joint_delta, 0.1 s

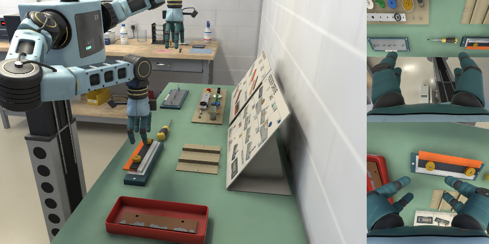R joints 50 68 -65 130 -109 89 140, 360 -238 140, 1 0 -100, -15 99 0, 59, tips 19 -38 120, 19 37 120, -19 38 120, -19 -37 120. L joints 114 58 -91 121 -69 100 -26, 381 199 355, 0 0 -100, 0 -100 0, 112, tips 19 66 131, 19 -66 131, -19 -66 131, -19 66 131. Torso joints 837. Base. Camera 638 -1050 577, -16 90 -41, 98 18 0

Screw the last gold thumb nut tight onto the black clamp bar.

R522500512506530526428501t500500500i500500500m500500500r500500500 B500500500
